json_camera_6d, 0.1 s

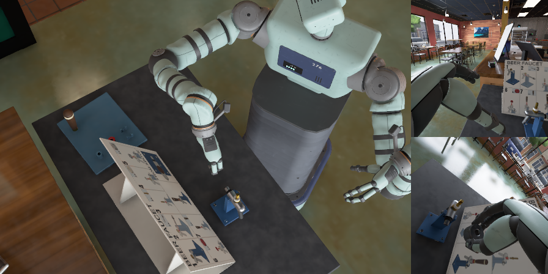R 22 74 1419, -1 46 89, 28 85 -44, 22, tips 12 22 104, 20 56 105, 5 56 105. L 373 115 1289, -78 18 60, 34 -68 65, 81, tips 13 10 103, 18 -89 104, 3 -89 105. Base. Camera 1522, 2 -46 -89
{"right": {"position": [0.022, 0.074, 1.419], "rotation": [0.961, -0.239, 0.137, 0.275, 0.853, -0.443], "gripper": 0.022, "thumb": [0.012, 0.022, 0.104], "index": [0.020, 0.056, 0.105], "middle": [0.005, 0.056, 0.105]}, "left": {"position": [0.373, 0.115, 1.289], "rotation": [-0.522, -0.713, -0.468, 0.340, -0.677, 0.653], "gripper": 0.081, "thumb": [0.013, 0.010, 0.103], "index": [0.018, -0.089, 0.104], "middle": [0.003, -0.089, 0.105]}, "base": [0.000, 0.000, 0.000]}

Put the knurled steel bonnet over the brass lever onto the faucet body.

{"right": {"position": [0.059, 0.104, 1.404], "rotation": [0.906, -0.368, 0.208, 0.422, 0.803, -0.421], "gripper": 0.007, "thumb": [0.013, 0.039, 0.099], "index": [0.019, 0.046, 0.102], "middle": [0.005, 0.047, 0.102]}, "left": {"position": [0.374, 0.115, 1.289], "rotation": [-0.521, -0.713, -0.468, 0.340, -0.677, 0.653], "gripper": 0.081, "thumb": [0.013, 0.010, 0.103], "index": [0.018, -0.089, 0.104], "middle": [0.003, -0.089, 0.105]}, "base": [0.000, 0.000, 0.000]}
